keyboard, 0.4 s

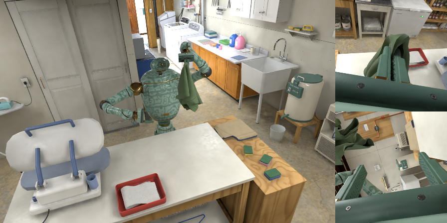R -190 896 1442, 98 19 0, -19 98 1, 90. L 95 499 1430, -2 37 -93, -100 0 2, 4. Base. Camera 1162, -4 51 86, 100 8 0

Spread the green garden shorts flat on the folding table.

L> a13 f29 s22 i2 x4
